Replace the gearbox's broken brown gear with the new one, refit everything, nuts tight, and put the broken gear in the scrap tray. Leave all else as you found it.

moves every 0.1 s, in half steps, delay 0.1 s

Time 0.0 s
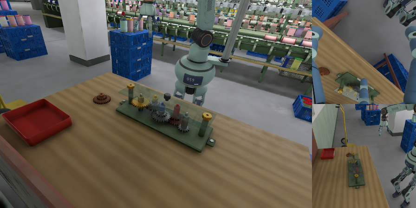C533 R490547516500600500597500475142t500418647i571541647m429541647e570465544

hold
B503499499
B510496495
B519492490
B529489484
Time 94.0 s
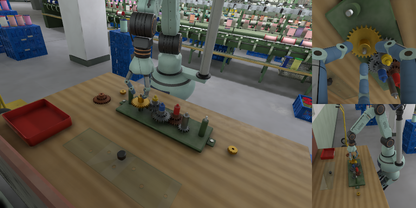C533 R491584399500600499600500496046t500470647i527515646m473515647e510468465

R500522500t500505500i496498500
R500522500t500505500i496497500m505497500
R500516500t500505500i496497500m505497500
R500510500t500505500i496497500
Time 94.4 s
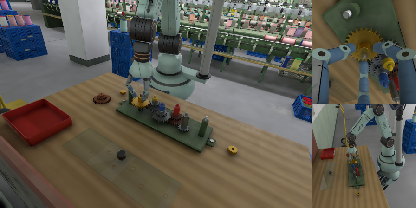C533 R491588399500600500600500496033t500476647i522513647m479512647e509469462

Rt500505500i496498500m505497500
Rt500505500i496498500m505497500
Rt500505500i496498500m505497500
Rt500500499i496498500m500500499
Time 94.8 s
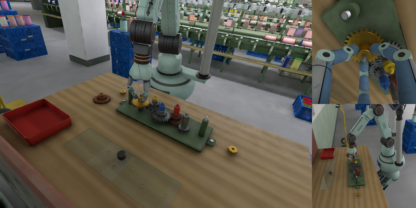C533 R491589399500600500600500496023t500481647i518510647m483510648e509469462

Rt500510495i488493494m513492493
Rt500520489i477487485m525486483
Rt500521489i476486483m527485482
R500500500t500519491i478487486m524487485
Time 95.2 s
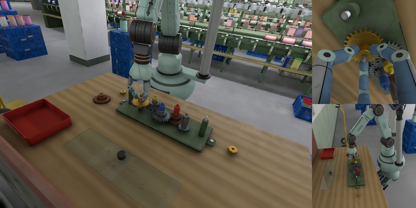C533 R491589399500600500600500496019t500483646i516509646m484509646e509469462

R500498500
R500486500
R500468500m524486485
R501440502t500521488i476486483m526484482
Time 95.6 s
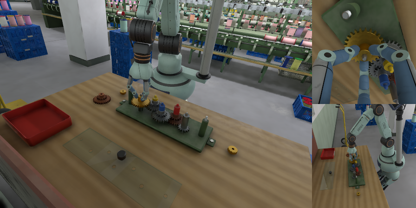C533 R491586399500600500600500496019t500483646i516509646m485509646e510469464

R500418500t500523486i473485480m529483479
R493406498t500525484i470483477m531481476
R482412495t500525485
R458440486
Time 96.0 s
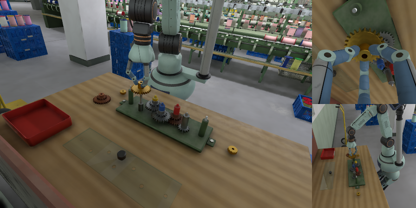C533 R490568398500600499600500496019t500484646i516509646m485509646e512466472

R435476477
R420518472
R417546472
R418562473
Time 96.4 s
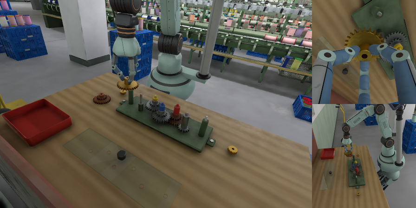C533 R474570393501600500600499496019t500484646i516509646m485509646e507469464

R422572475
R428578475
R432580477
R442574482
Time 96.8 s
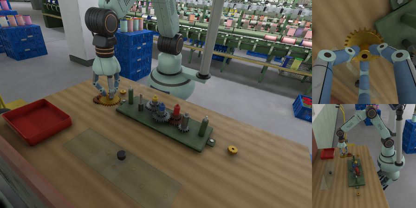C533 R458586387501600500600499496019t500484646i516509646m485509646e496479451

R453568485
R470558489
R483544493i469484477m530480476
R493530498
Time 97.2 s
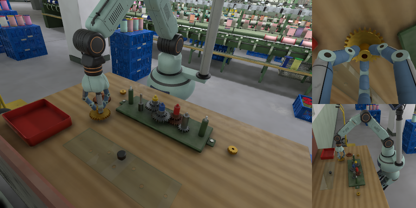C533 R450600385500600500600500496019t500484646i516509646m485509646e489486444

R498520501
hold
hold
R502504499t500519490i476487484m524484484
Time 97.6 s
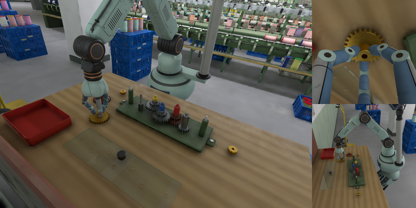C533 R450602385500600499600500496019t500484646i516509646m485509646e488487443

Rt500507497i491495496m509494496
R500504500t500499500i501500500m499500500
R501500502t500497500i502502500m497502500
R501482502t500495500i504503500m496502500
R504458502502502499500t500489500i509506500m491505500
R522436504500514500500t500490500i508504500m492505500
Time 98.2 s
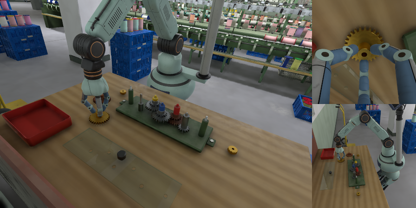C533 R450598385500600500600500496030t500477646i520512646m480512647e490486444

R543426510500526500500t500493500m494503500
R560434514500534500500t500498500m498501500
R567448516502536499500
R567460516502536499500
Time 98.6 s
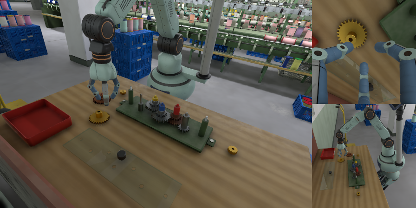C533 R462584388500600500596500473043t500470646i526515646m475515647e498477452

R566464514500538500500
R563470514500538500500
R563476514502538499500
R566480514502538499500
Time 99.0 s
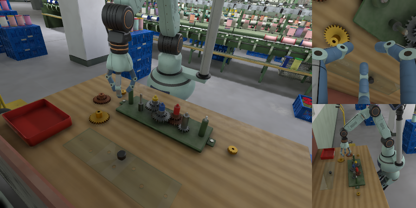C533 R476578391499600500585500447043t500471646i526515646m475515647e506471460

R566482514502536499500
R568484517499536498500
R571490518499538498500
R577498518502538499500
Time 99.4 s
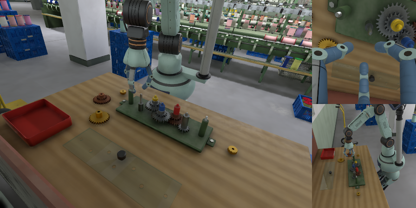C533 R491574395499600500566500425043t500471646i526515646m475515647e511467467

R578510517502534499500
R564524516499528498500
R547534512499520498500
R524534506502512499500
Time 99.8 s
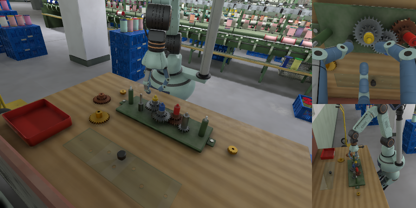C533 R505579398499600500549500413043t500471646i526515646m475515647e514466469

R508526501502506499500
R503514500
hold
hold
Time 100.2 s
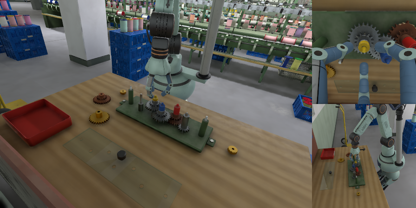C533 R506582398500600500547500412043t500471646i526515646m475515647e513467467

hold
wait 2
R500508500t500504500i496498500m505497500
R501518502
R501522502t500504500
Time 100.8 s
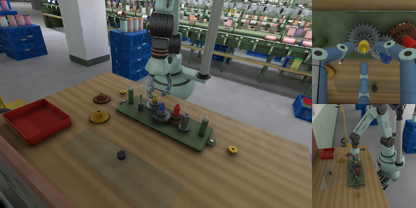C533 R506584398500600500547500412040t500472646i524514646m476514647e513468466

R500520500t500504500i496498500m505497499
R500516500t500504500i497498500m505497500
R500510500t500504500i496498500
Rt500504500i496498500m504498500
